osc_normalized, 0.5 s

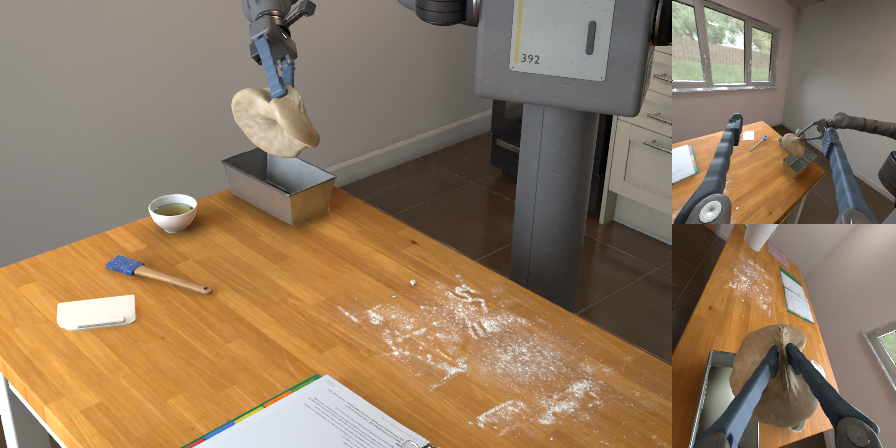R 365 -444 237, 77 47 -43, 60 -31 73, 6. L 355 -53 500, 33 -94 -7, -94 -33 -4, 124. Camera 1916 288 899, -81 -33 -48, -37 93 -1

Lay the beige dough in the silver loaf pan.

[-0.096, -0.076, 0.001, -0.014, -0.009, 0.019, 0.91, 0.000, 0.000, 0.000, 0.000, 0.000, 0.000, -1.00]
